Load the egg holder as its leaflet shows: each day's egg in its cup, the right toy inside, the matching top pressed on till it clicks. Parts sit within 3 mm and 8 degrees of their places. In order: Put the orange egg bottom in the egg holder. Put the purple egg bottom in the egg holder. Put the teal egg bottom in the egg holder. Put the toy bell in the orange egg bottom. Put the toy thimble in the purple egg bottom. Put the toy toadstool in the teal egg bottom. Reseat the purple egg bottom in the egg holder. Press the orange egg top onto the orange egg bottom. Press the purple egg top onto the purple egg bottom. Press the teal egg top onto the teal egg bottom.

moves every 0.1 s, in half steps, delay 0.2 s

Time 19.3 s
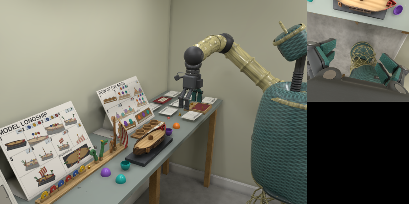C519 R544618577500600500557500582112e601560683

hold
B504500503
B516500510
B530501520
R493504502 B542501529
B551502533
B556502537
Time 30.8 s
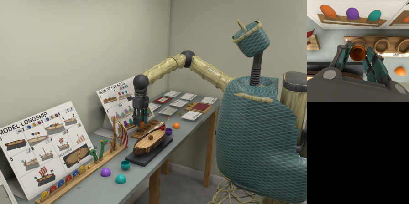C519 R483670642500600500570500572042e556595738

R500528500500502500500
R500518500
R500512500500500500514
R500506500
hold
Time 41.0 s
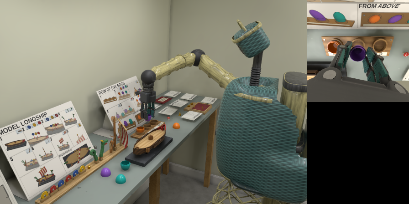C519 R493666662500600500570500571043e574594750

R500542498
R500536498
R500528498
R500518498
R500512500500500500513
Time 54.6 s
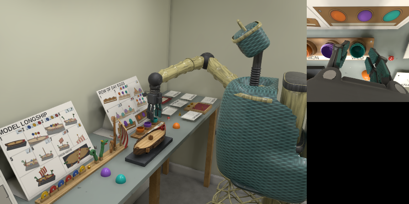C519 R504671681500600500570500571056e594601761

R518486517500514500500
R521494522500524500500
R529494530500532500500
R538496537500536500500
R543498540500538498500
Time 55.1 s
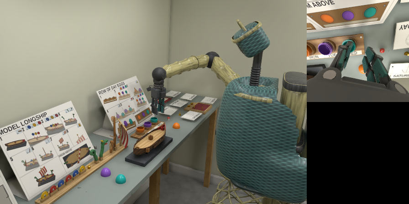C519 R512666689499600500584501555040e604600764

R546500545500538498500
R548502547500538500500
R550504548500536500500
R550504548500536498500e569526512
R548502545500538498500e568528509
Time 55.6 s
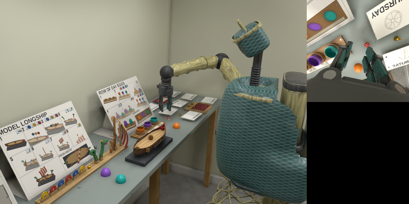C519 R523667701499600500597501525040e623604768

R548502545500538500500e571526506
R550502548500538500500e573528504
R550502548500538498500e571532504
R544504544500536498500
R541506540500536498500
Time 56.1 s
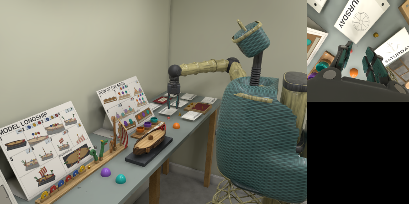C519 R536668714500600499599500489040e644612770

R535504534500536498500
R530504528502532500500
R523506522502522500500
R518508517500514498500
R515510514
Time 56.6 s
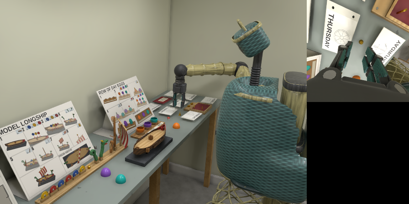C519 R545669723499600500592501461040e657618770

R513512514
R510510509
R505508503
hold
hold
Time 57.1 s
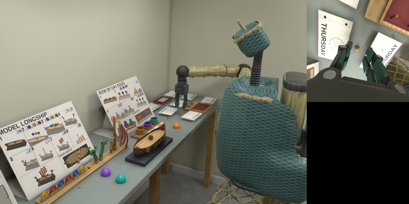C519 R549672727500600500591500458040e661621769

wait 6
R499498498
hold
hold
hold
R501514504
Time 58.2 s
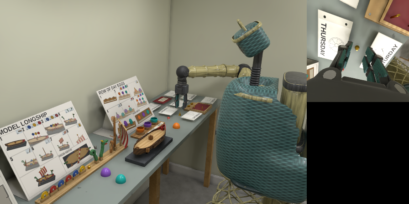C519 R548672726500600500591500458040e661621769

R504528509500500500478
R504536509
R503536505
R502526500
R500514500
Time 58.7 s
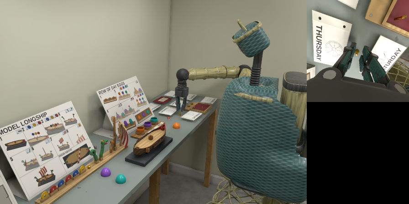C519 R549679728501600500591499458018e662623769

hold
hold
R500500498500500500482
hold
hold
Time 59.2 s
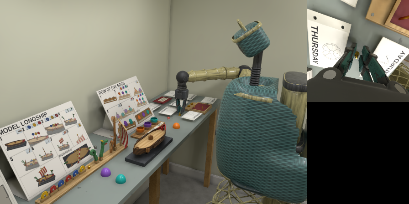C519 R549681728500600500591499458018e662623769

hold
hold
hold
R500480498
R499460498
R492444490
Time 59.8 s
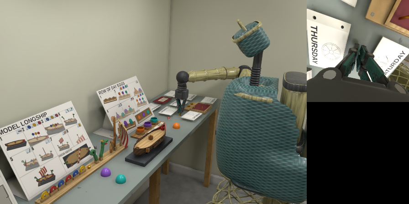C519 R549680728500600500591500458005e663623769

R484440481
R481452479500496500500
R479470476500492500500
R472478466500482500500
R459480450500474500500
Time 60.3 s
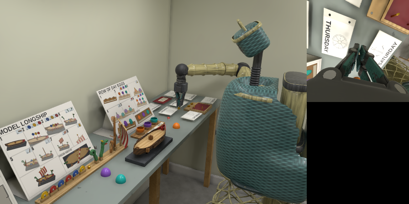C519 R546667724500600500592500461005e657617770

R445484434500468500500e417462503
R436490426500466500500
R434496421500466502500
R430496418500466502500
R431494416500464502500
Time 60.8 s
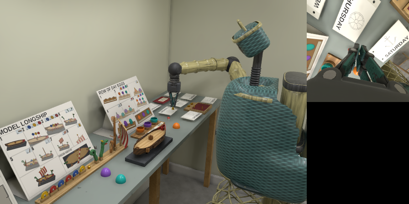C519 R531664707500600500599500489005e634606770

R432494419500464502500e394468479
R432494419498466501500e393474475
R430496418498466500500e390476470
R430494420500466502500e395476465
R432494419500466502500e398482462
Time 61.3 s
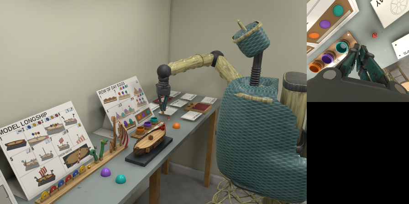C519 R512663684501600500598499522005e603596763

R434494419500466502500
R432496420500466502500
R430496420500464502500
R434496421500464502500
R441498431500468502500
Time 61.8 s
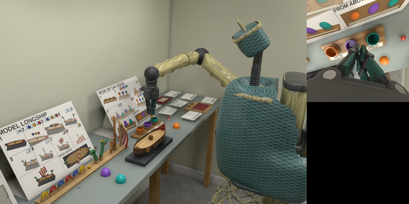C519 R494661662500600500585500553005e575591750

R452500444500470502500
R465504460500478502500e456510472
R476506473500488500500
R482508481
R487508484
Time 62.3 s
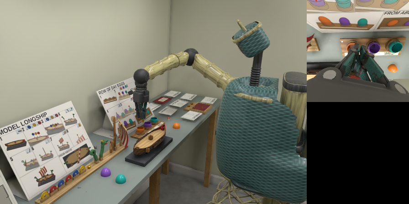C519 R483662648500600500571500571005e560592739

R492508490500500502500
R497508495
hold
hold
R500500500
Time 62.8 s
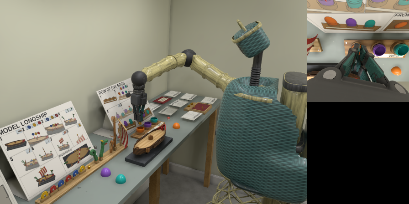C519 R481664645500600500570500571005e557593738

hold
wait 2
R500516500
R500534500
R500540500
R500534500
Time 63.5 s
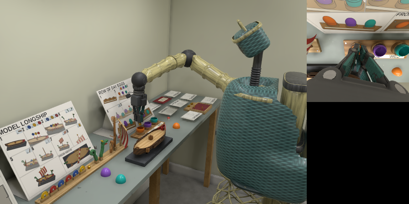C519 R481668645500600500570500571005e557594738

R500524500
R500516500500500500510
R500508500
hold
hold
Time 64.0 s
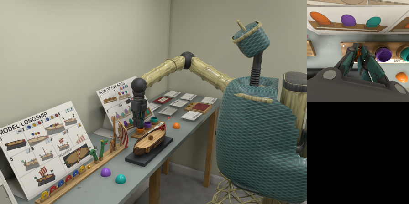C519 R481674646500600500570500571016e556597738

hold
hold
R500480498500500500524
R499456498
R494428492
R486414488e500466485
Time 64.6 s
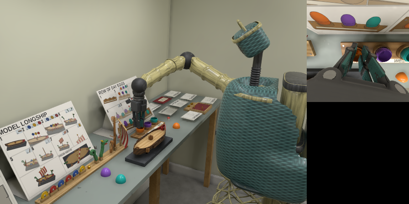C519 R481671645500600500570500571023e557595738

R482422483
R480442482500502498500
R480460482500510500500
R478468482500518500500
R473468477500528500500
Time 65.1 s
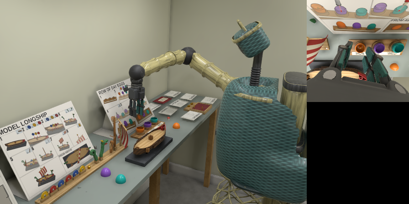C519 R476652642500600500571500570040e555587733

R463466468500534500500
R456468462500536500500
R451472458500538500500
R449476456500538500500
R445478455500536502500
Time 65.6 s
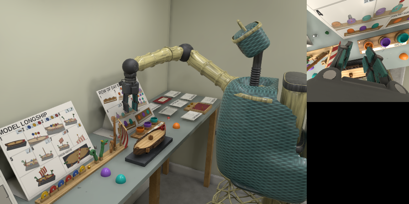C519 R466643633501600500590499543040e547580721

R444480453500536502500
R444480453500538500500
R445484455502538500500
R447486456501536502500
R451492458500536502500
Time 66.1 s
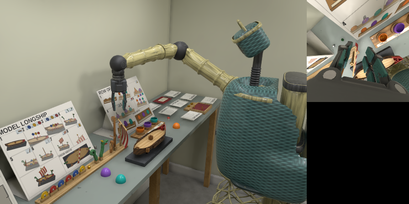C519 R451638620501600500600499509040e537575704

R454498461500536502500
R458504464500536502500
R461508467500538502500
R468512473500534502500
R472516478500530500500
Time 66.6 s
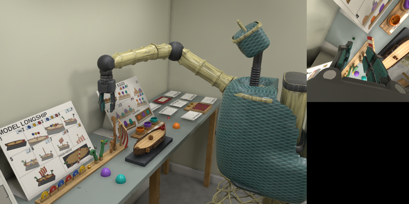C519 R439637610501600500597499478040e530575689

R478518482500520500500
R480522482500510502500
R476542479500504502500
R471568476
R474592479
